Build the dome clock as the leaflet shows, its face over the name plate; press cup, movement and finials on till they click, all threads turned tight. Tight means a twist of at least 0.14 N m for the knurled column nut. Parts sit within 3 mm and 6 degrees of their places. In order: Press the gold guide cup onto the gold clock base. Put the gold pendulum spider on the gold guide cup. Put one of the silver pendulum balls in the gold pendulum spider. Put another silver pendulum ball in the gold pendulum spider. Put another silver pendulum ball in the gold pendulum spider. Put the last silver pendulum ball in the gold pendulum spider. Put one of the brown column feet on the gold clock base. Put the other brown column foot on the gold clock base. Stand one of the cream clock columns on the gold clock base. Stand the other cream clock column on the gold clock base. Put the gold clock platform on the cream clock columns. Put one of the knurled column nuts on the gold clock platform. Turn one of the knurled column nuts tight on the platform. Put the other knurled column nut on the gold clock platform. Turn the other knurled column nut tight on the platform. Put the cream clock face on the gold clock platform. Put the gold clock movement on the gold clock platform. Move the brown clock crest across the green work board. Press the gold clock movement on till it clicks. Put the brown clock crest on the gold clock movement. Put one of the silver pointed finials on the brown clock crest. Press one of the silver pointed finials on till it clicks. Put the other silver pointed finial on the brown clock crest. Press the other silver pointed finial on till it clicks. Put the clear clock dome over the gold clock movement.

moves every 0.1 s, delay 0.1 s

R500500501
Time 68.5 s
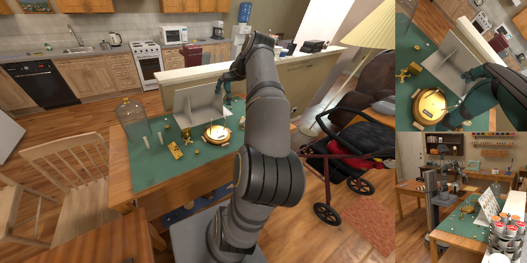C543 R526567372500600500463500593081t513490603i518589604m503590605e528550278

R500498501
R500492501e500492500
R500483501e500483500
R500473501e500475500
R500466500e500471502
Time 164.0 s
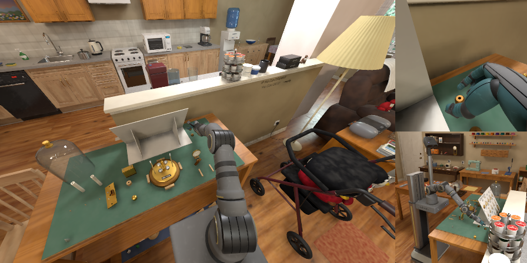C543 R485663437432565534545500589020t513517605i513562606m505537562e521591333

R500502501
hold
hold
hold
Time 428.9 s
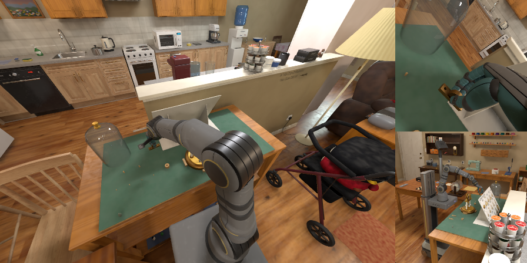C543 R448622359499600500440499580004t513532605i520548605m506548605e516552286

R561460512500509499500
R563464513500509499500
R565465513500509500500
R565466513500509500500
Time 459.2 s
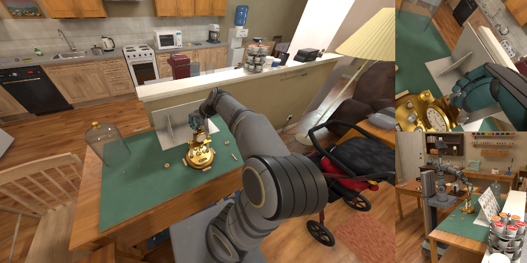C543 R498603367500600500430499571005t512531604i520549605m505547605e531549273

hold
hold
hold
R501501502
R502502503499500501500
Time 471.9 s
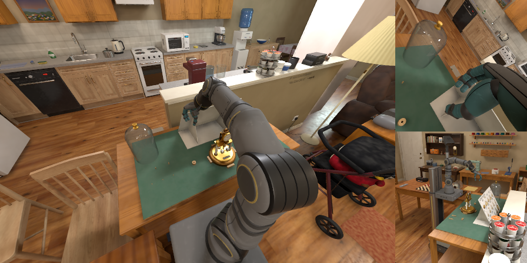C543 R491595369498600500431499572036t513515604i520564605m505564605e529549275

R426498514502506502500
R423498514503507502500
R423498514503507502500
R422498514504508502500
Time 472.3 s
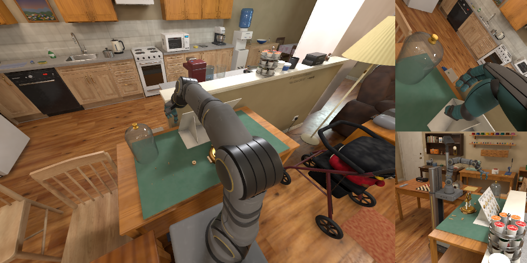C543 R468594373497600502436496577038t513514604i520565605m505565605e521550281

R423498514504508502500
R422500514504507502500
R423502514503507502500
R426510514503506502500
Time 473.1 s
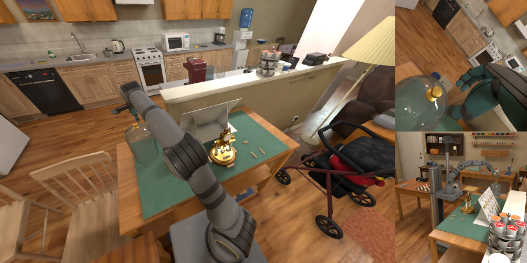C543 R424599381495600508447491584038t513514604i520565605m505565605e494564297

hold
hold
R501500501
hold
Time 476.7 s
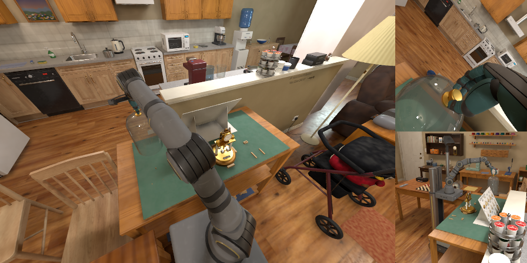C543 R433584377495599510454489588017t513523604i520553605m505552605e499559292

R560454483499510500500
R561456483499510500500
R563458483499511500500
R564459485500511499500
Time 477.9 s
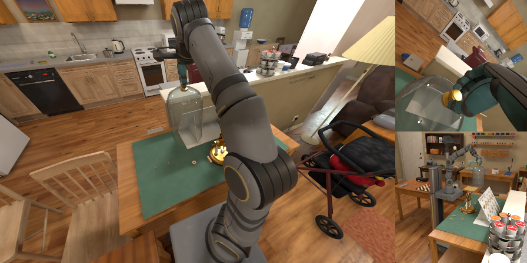C543 R491548367498599511485489598017t513523604i520553605m505552605e525550278

R571488516500510500500
R571493519500509500500
R569497521500508500500
R563503522500507500500
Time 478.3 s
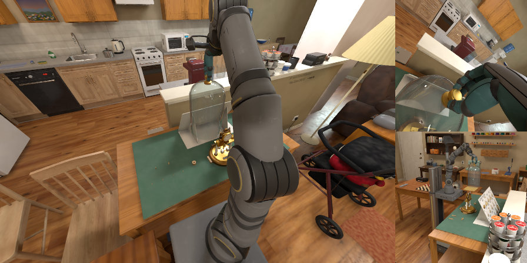C543 R513544371499599510496490599017t514523604i520553605m505552605e526550280

R557509521500506499500
R548516519500505499500
R541522516500504499500
R531527512501503500500
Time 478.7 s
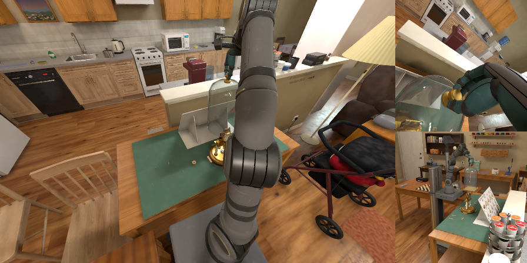C543 R532546377500600510502490599016t514523604i520553605m505552605e524551286

R523530509
R514531505
R508530503500501500500
R503527501
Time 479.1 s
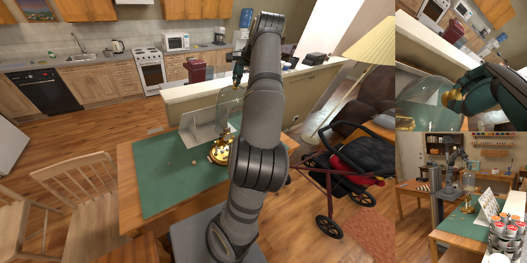C543 R540556381500599511505489599016t514523604i520553605m505552605e526550283

R500523500
R500516500
R500510500
hold
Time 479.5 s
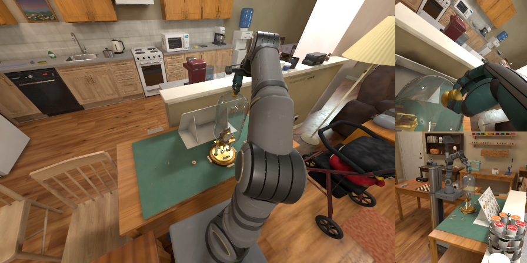C543 R541564381500599510506490599016t514523604i520553605m505552605e529550279

hold
hold
hold
R499501501
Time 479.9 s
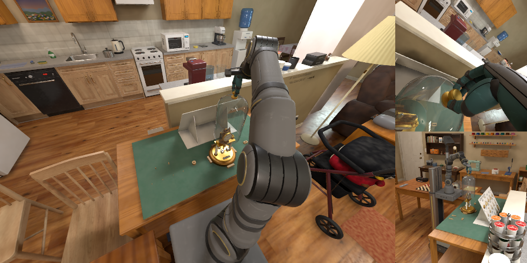C543 R541565381500599510506490599016t514523604i520553605m505552605e530550278

R499502501
R499504501
R499504501
R499508501
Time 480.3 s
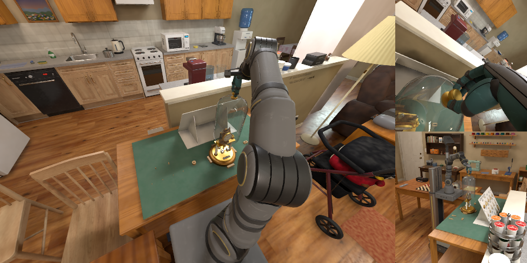C543 R541566381500599510506490599016t514523604i520553605m505552605e530550278

R499512501499500500500t501519494m500492497
R500521500
R500529500498500500500
R500538500
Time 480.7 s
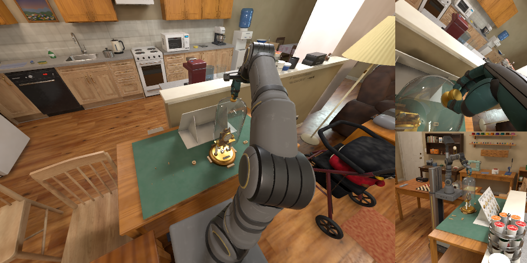C543 R541570381500600510506490599017t513523604i520553605m505552605e530550277

R500544500
R500548500
R500549500
R500547500
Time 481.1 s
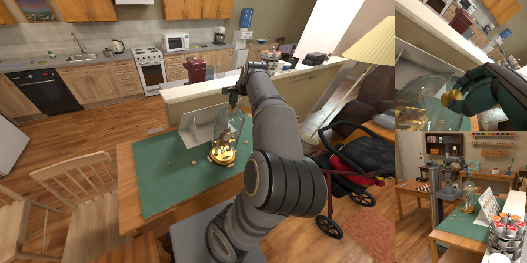C543 R541583381500600508506492599017t513523604i520553605m506552605e532550274

R500543500
R500535500
R500527500
R500516500
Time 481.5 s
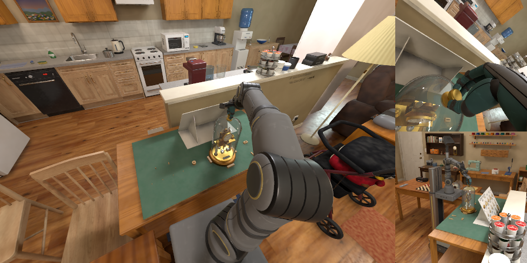C543 R541597381500600508506492599017t513523604i520553605m506552605e533550273

hold
hold
hold
hold
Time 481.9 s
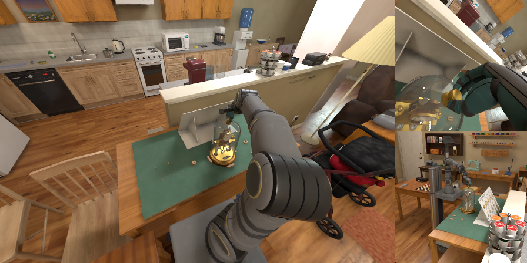C543 R541601381500600508506492599017t513523604i520553605m506552605e533550273

R500499501
R500501501
R500503501
R500504501
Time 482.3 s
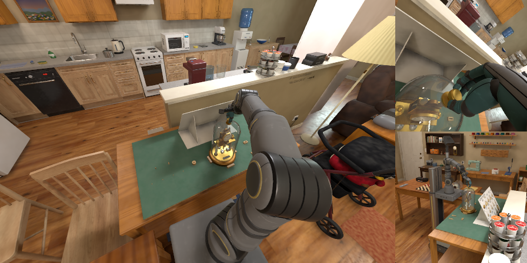C543 R541602381500600508506492599017t513523604i520553605m506552605e533550273

R500504500
R500504500
R500504500
R500504500
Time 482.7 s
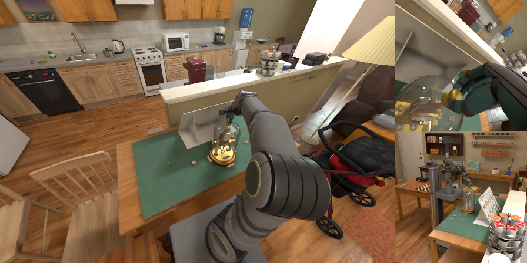C543 R541603381500600508506492599017t513523604i520553605m506552605e533550274

R500504501
hold
hold
R500499501
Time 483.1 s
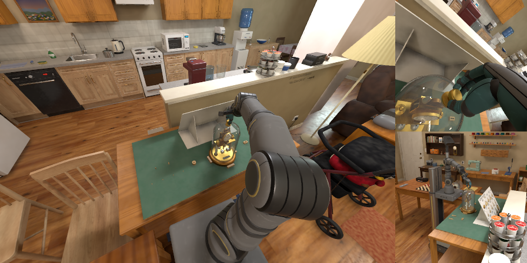C543 R541604381500600509506491599017t513523604i520553605m506552605e532550274

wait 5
R500500500t501517495i498491497m499492497
Rt501508498i499496499m500496499
Rt500499500i500501500m500501500
hold
Rt500498500i500502500m500502500
Rt500498500i500502500m500502500
Rt500496500i500504500m500504500
Rt500495500i500506500m500508500
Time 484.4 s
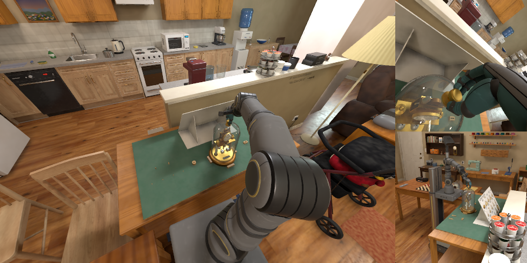C543 R541604381500600508506492599023t513521605i520556605m505555605e532550274

R500500501t500497500i500504500m500506500
hold
Ri500501500
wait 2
R500494501t500494500i500506500m500506500
R500486501t500489500i500511500m500512500
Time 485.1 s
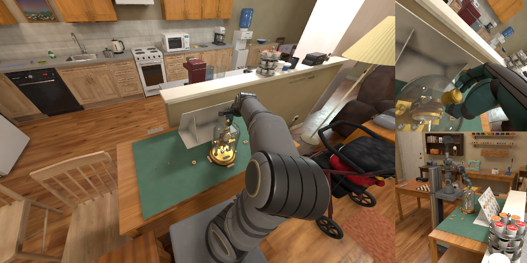C543 R541604381500600508506492599032t513517605i520562605m506561605e532550274

R500476498t500484500i500516500m500516500
R499469493t500486500i500514500m500514500
R498470482
R496478469
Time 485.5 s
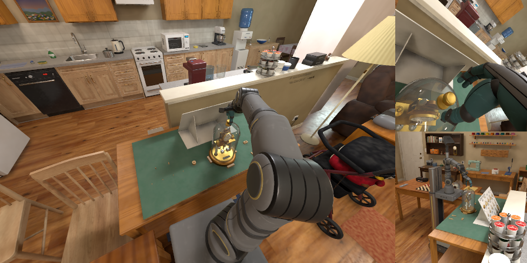C543 R541599380500600509506491599062t513502605i520577606m506577606e533550272

R495488458
R494494451
R494498454
R495499462
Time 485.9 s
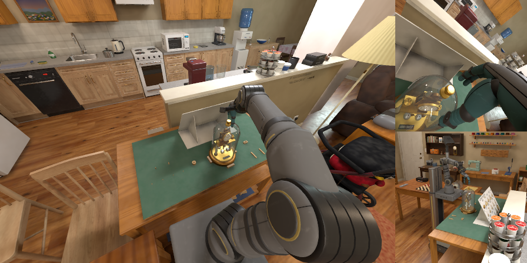C543 R539593369500600509506491599070t513498605i520580605m506581606e539551261

R496500474
hold
hold
hold
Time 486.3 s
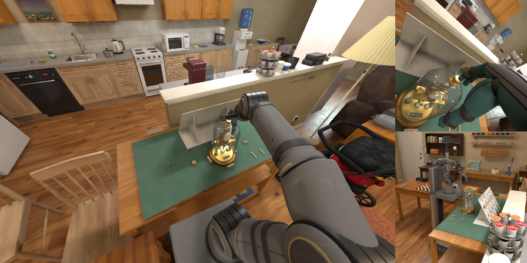C543 R538593359500600509506491599070t513498605i520580605m506581606e542555251

R500501501
hold
hold
hold
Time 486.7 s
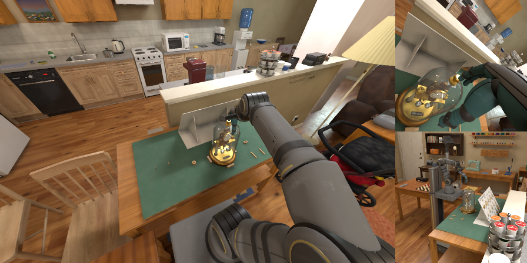C543 R538593359500600509506491599070t513498605i520580605m506581606e542555251

hold
hold
hold
hold
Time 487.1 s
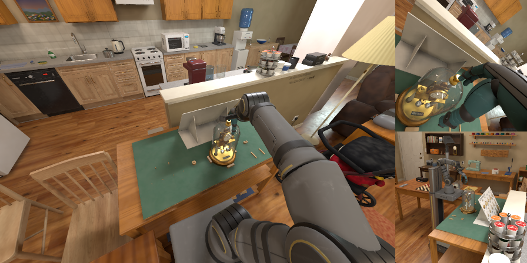C543 R538593359500600509506491599070t513498605i520580605m506581606e542555251

done
